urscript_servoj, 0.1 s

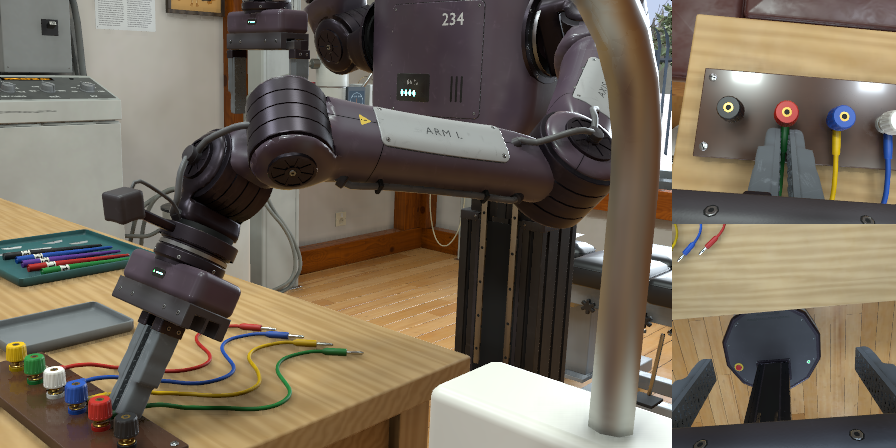R joints 164 22 -133 125 -44 51 -172, 364 -93 1102, 0 0 -100, 0 -100 0, 110. L joints 58 20 -44 63 -62 -52 93, 710 148 877, 50 0 -87, 0 -100 0, 5. Torso joints 701. Camera 1005 693 1151, -69 -70 -20, -72 70 2
servoj([2.8694, 0.3775, -2.3213, 2.1824, -0.7730, 0.8876, -3.0022]) # right
rq_move(0) # right
servoj([1.0056, 0.3519, -0.7731, 1.0909, -1.0858, -0.9153, 1.6271]) # left
rq_move(242) # left
set_torso([0.701])

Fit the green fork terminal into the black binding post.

servoj([0.9919, 0.3619, -0.7635, 1.1240, -1.1069, -0.9260, 1.6494]) # left
rq_move(254) # left
